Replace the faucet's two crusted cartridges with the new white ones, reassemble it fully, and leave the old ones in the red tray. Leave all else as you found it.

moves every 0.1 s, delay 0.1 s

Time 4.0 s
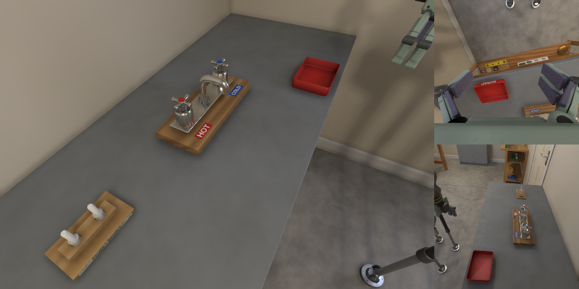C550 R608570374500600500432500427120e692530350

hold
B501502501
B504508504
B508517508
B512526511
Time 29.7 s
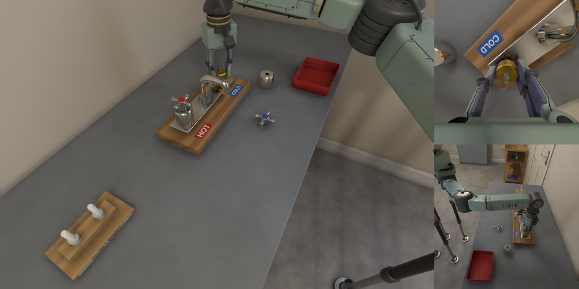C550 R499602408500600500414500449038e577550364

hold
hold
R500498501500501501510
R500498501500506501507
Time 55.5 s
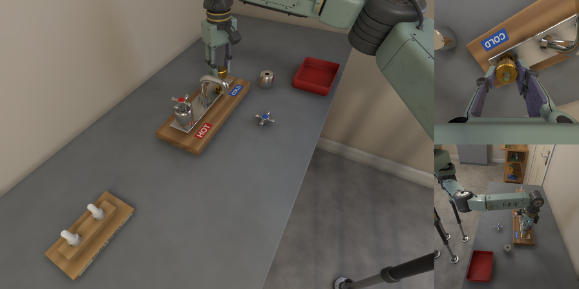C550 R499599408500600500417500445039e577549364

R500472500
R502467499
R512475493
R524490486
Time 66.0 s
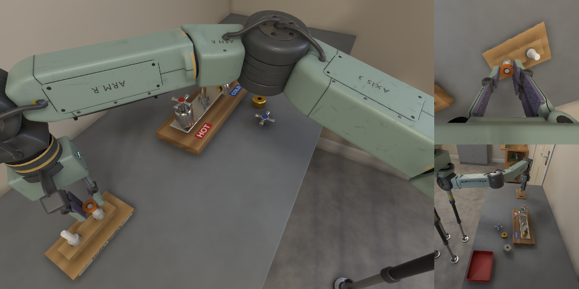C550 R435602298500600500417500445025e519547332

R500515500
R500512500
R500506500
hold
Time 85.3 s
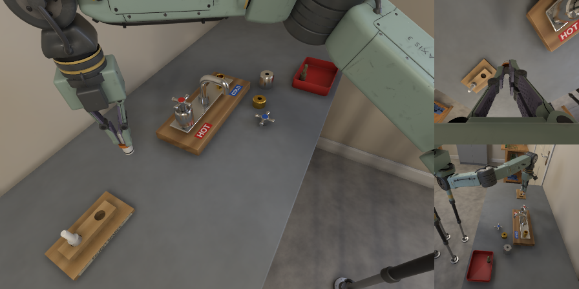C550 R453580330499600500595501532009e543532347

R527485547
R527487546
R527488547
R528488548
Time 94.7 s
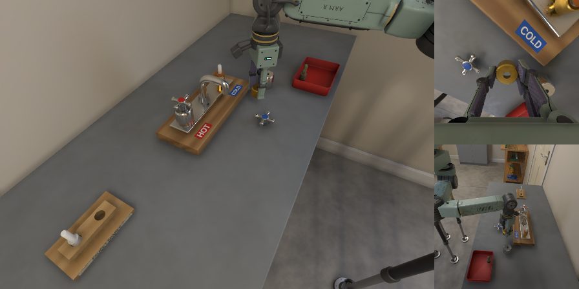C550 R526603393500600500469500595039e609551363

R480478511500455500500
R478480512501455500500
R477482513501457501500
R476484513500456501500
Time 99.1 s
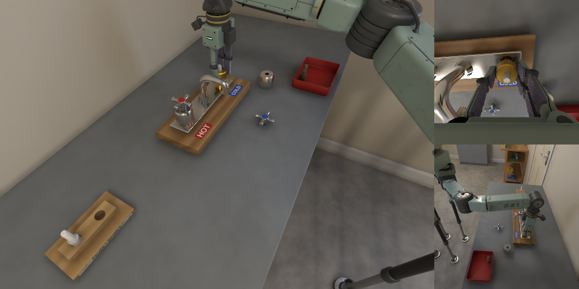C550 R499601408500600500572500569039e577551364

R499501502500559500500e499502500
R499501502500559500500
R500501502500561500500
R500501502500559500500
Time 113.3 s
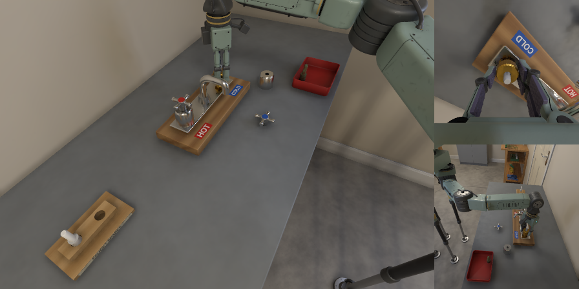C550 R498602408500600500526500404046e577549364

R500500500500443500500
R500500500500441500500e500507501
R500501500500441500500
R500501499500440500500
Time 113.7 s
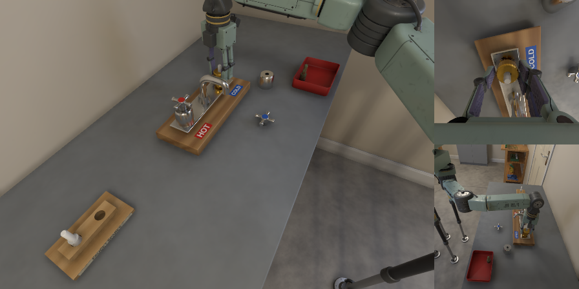C550 R498601408500600500588500452046e577551364

R500500500500441500500
R500499500500442500500
R500500500500442500500
R500500499500442500500
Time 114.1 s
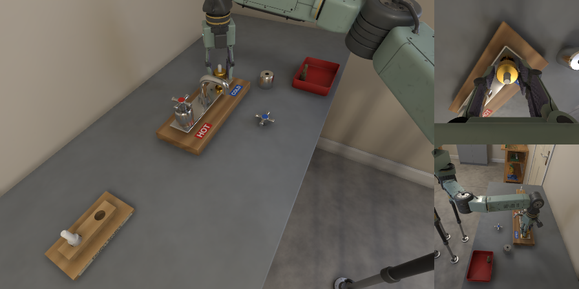C550 R498601408500600500594500535046e577552365

R500500499500441500500
R500500500500441500500
R500500500500440500500
R500500500500440500500
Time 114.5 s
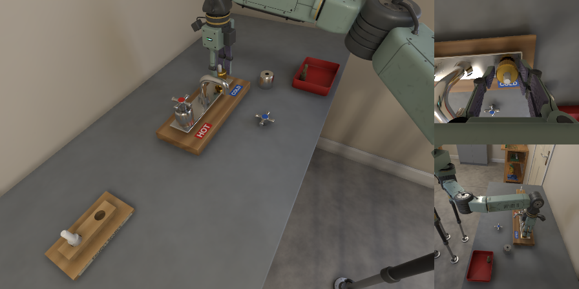C550 R499601408500600500535500594046e577552365

R500500500500442500500
R501501500500441500500
R501501500500442500500
R500500500500441500500
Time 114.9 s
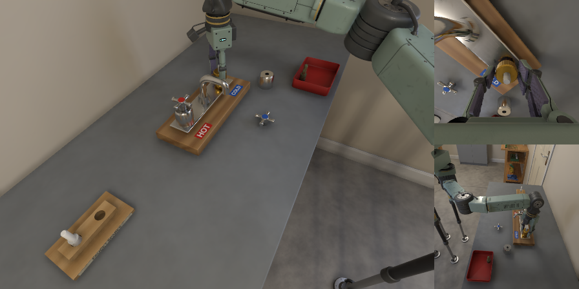C550 R499602408500600500453500588046e577553365

R500499500500441500500
R500500500500441500500
R500500501500442500500
R500500501500441500500
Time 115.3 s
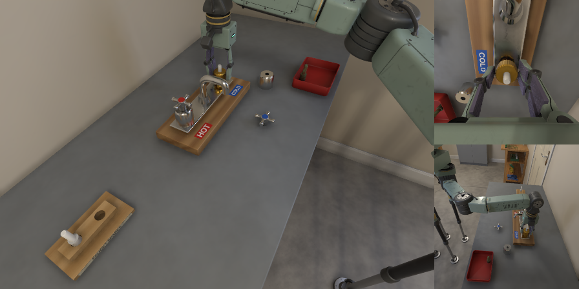C550 R499602408500600500403500523046e577553365

R500500500500440500500
R500500500500445500500
R500500500500466500500
R500500500500486500500
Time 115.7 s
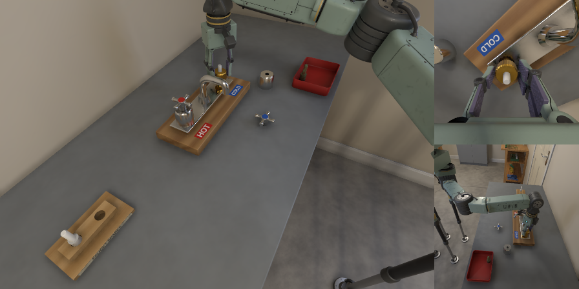C550 R499602408500600500416500446046e577553365

hold
hold
R500500501500501500484
hold
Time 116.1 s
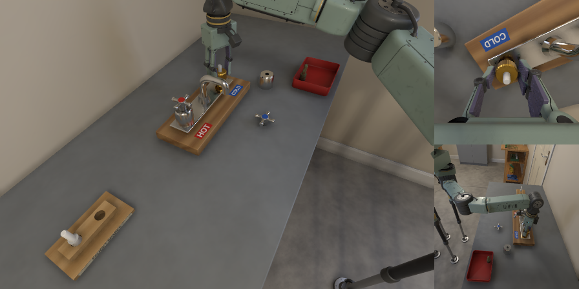C550 R499602408500600500419500442046e577553365

R500500500500504500500
R500499500500510500500
R500500500500529500500
R500500500500547500500
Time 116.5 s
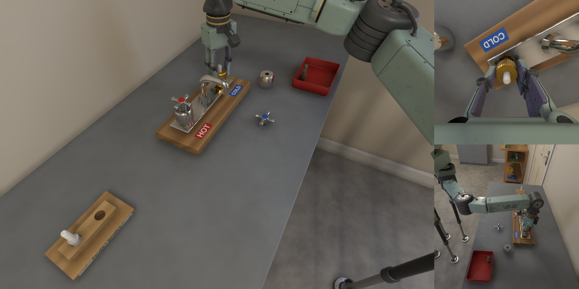C550 R499602408500600500413500451039e577553365

R500500500500556500500e500501500
R500500499500559500500
R500500499500559500500
R499500499500559500500
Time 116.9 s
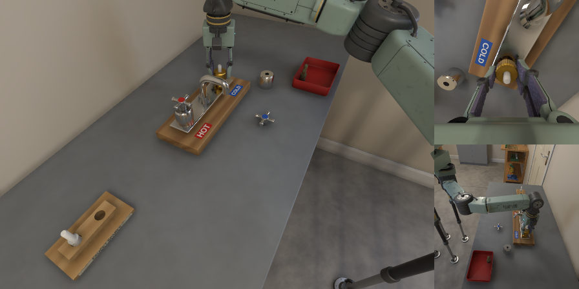C550 R499602408500600500404500530038e577553365

R499500499500558500500
R499500500500559500500
R499500500500559500500
R499500500500559500500e499502500
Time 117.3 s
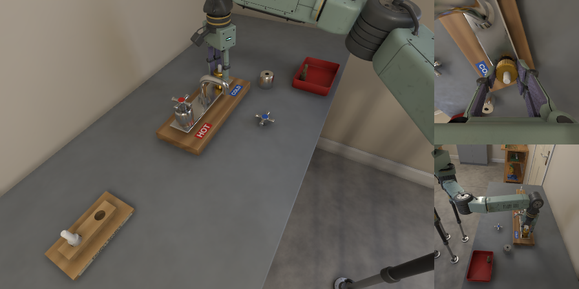C550 R499602408500600500458500591038e577552365

R498500500500559500500
R498500500500559501500
R498500500500558501500
R498500501500557501500
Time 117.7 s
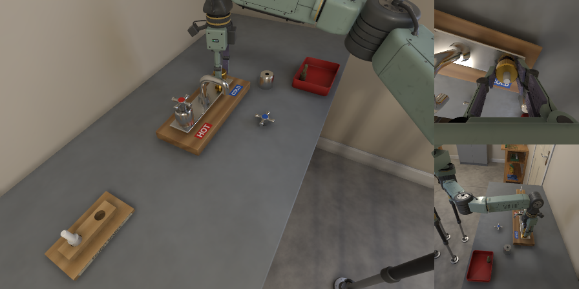C550 R499602408500600500541500591038e577552365

R498500501500558500500
R498500501500558500500
R498500501500558500500
R499500501500557500500
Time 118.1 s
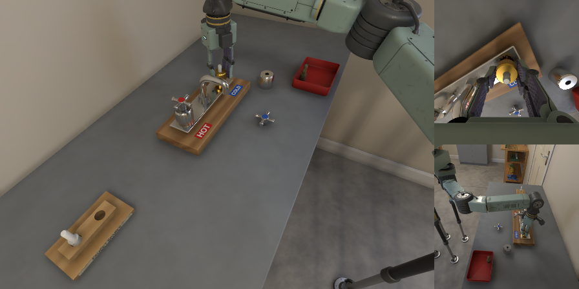C550 R499602408500600500595500531038e577551365

R499500502500558500500
R499500502500559500500
R499500502500559500500
R499500502500558500500e499500500
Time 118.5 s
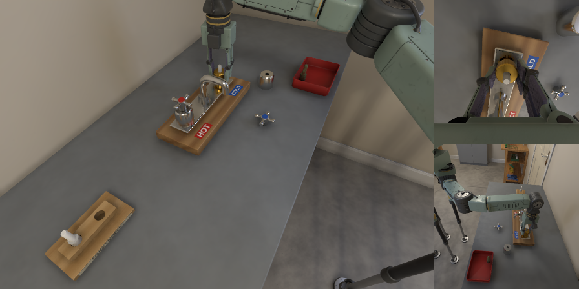C550 R499602408500600499586500450038e577550364

R500500501500559500500
R500500501500553499500
R500500501500535499500
R500499501500514500500
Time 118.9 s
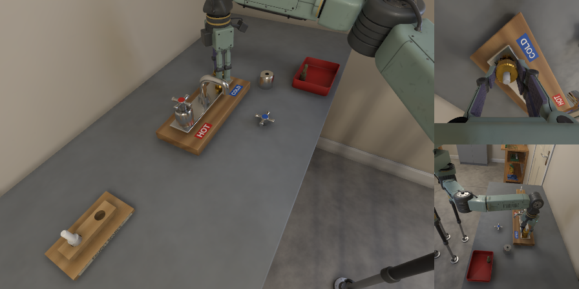C550 R499602408500600500525500403038e577550364

hold
hold
R500499501500499500510
R500499501500494500507
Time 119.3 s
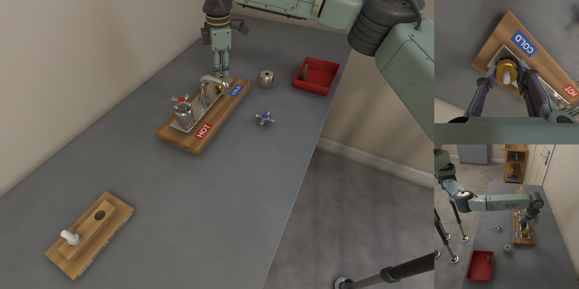C550 R499602408500600500520500402038e577549364

R500500501500474500500
R500501500500454500500
R500501499500444500500
R500500499500441500500
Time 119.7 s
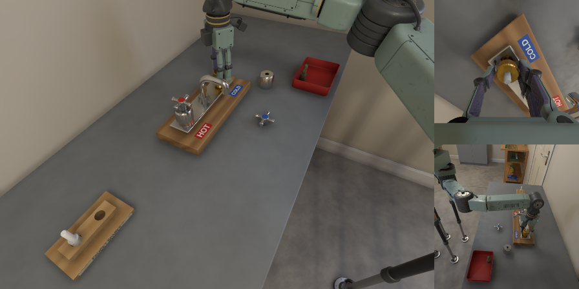C550 R498602408500600500560500420046e577550364

R500500500500441500500
R500500500500440500500
R499500500500442500500
R500500500500442501500
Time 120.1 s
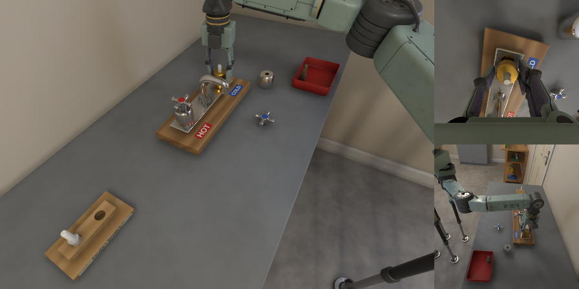C550 R498602408500600500600500493046e577551364

R500500500500441501500
R500500500500441500500
R500500499500441500500
R500500499500442500500
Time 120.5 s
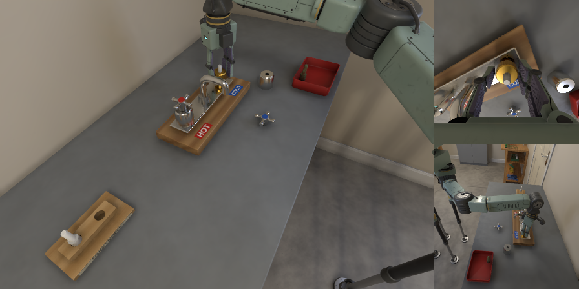C550 R498602408500600500571500571046e577552365

R501500500500441500500
R500500500500441500500
R500500500500441500500
R500500500500442500500
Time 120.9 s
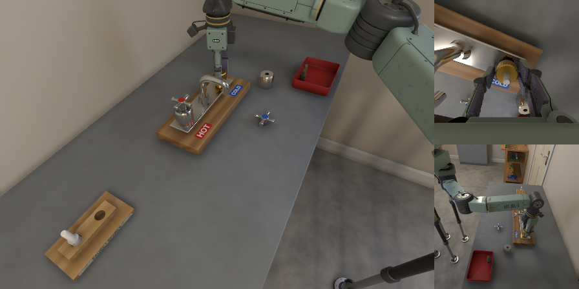C550 R498602408500600500494500600046e577552365

R501500500500441500500
R501500500500440500500
R500500500500441500500
R500500501500442500500
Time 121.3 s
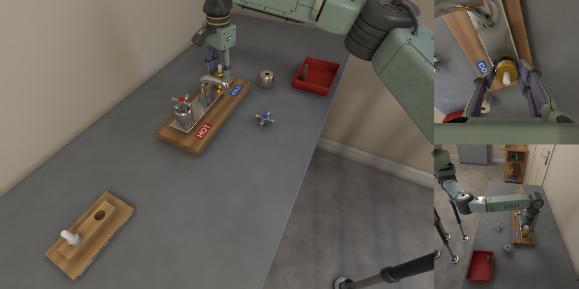C550 R499602408500600500420500560046e577553365

R500500501500442500500
R500500500500441500500e501505500
R500500500500442500500
R500500500500445500500
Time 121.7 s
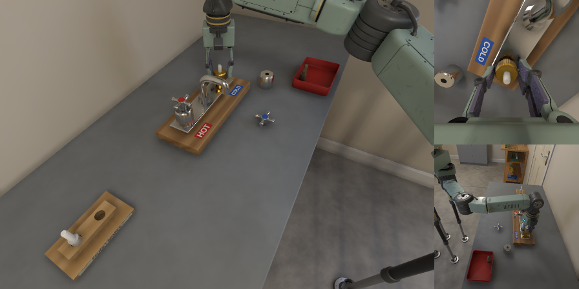C550 R499602408500600500402500479046e577554365

R500500500500466500500
R500500500500486500500
hold
hold
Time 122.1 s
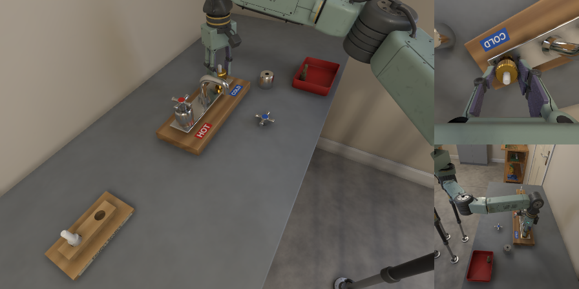C550 R499602408500600500419500441046e577554365

R500500500500501500484
R500500500500502500500
R500500500500504500500
R500500500500510500500
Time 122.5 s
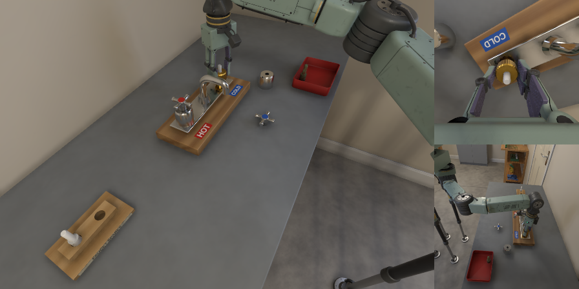C550 R499602408500600500417500444039e577554365

R500500500500528500500
R500500500500547500500
R500500500500556500500
R499500499500558500500
